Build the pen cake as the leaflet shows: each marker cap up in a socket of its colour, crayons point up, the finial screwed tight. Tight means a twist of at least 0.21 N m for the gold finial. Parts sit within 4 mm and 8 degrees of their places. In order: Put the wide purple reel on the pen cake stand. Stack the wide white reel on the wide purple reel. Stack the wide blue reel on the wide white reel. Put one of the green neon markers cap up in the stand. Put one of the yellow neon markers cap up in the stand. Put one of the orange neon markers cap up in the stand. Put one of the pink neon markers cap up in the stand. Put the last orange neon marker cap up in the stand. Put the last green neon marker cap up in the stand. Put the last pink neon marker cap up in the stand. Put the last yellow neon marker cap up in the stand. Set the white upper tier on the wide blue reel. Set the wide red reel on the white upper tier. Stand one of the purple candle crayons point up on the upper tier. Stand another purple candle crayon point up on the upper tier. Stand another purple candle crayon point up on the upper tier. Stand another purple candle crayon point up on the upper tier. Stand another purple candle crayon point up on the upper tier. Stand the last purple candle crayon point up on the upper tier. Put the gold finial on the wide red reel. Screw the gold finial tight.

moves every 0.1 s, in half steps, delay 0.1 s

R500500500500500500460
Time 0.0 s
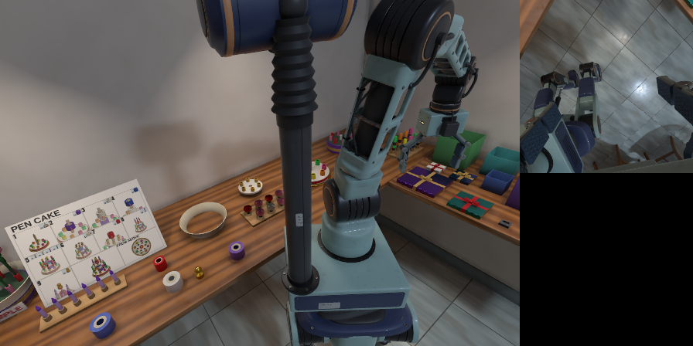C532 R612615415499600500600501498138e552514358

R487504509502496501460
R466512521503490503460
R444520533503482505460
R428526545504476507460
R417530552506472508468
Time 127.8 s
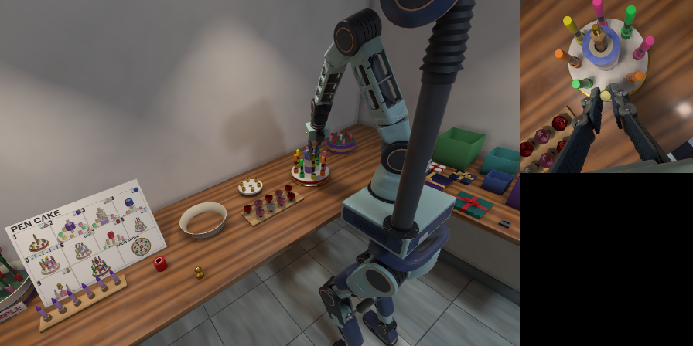C532 R546655520495595531598499518015e560521442

hold
hold
R502506501
R504512501
R504516501
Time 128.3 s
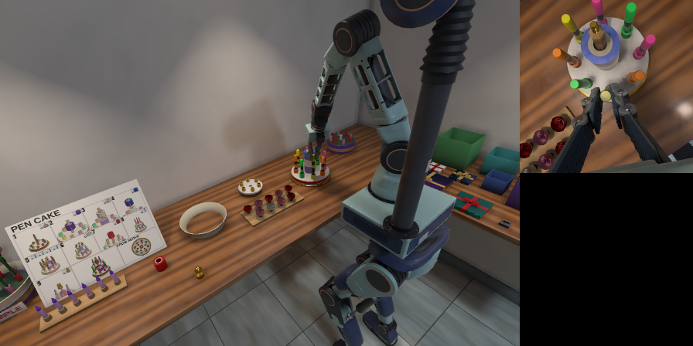C532 R546656520495595530598500518015e560522444

R500516500
R500520500
R500524500
R500526500
R500522500
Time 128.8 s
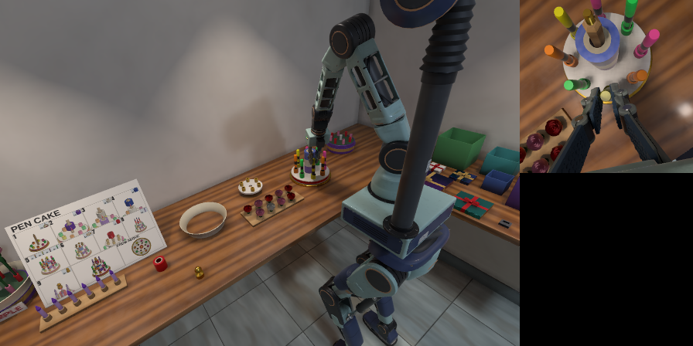C532 R546662521495595530598500518015e559524448

R501514498
R500504500499500502500
hold
hold
R501502498500500500514
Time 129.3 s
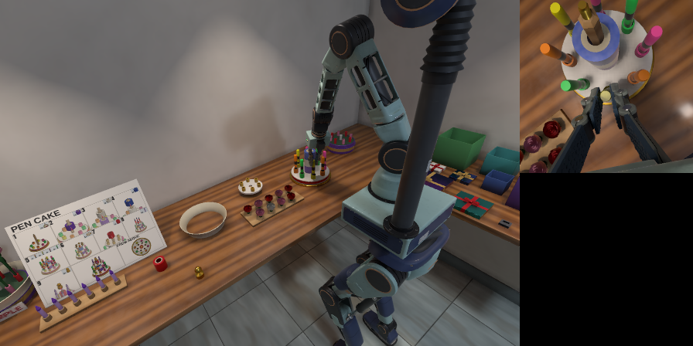C532 R546663521494595530598500518015e559524450

hold
hold
hold
hold
hold
R500476500
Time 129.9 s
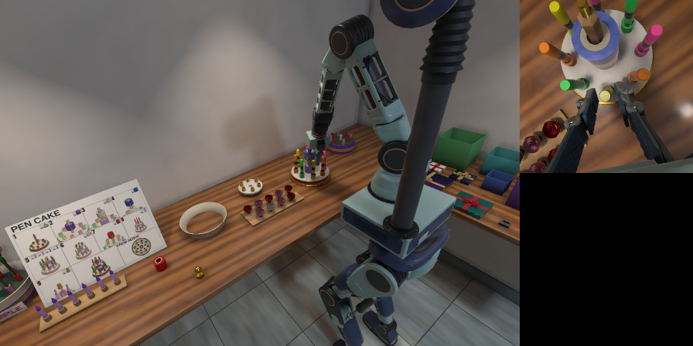C532 R546663520494595530598500518029e559524450

R498450501
R484428499498498499500
R467424498496496499540e500486439
R436444497493494496540e477502458
R411478496491492495540e454518486
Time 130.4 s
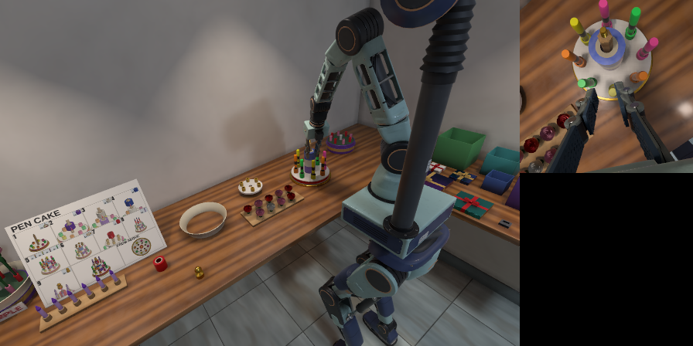C532 R541648520493596529598501520031e560521438

R399508496489492495540
R399526494489492496540
R403534496490492497540
R403538496490490499540
R404540494490490499540
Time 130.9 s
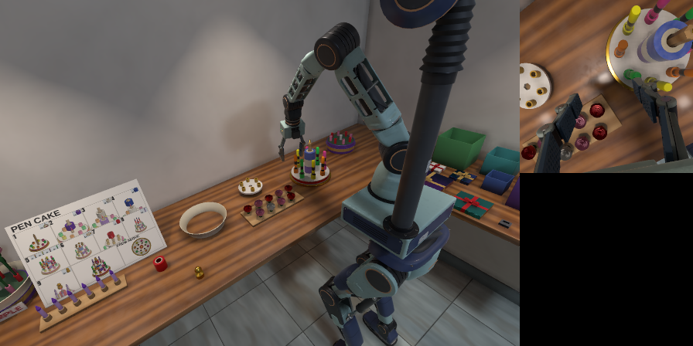C532 R514652518496598518596498528096e542532441

R406540494492492500535
R404540494492492500500
R403540496490490497500
R403540496490490497500
R405542496490492499500e453572525
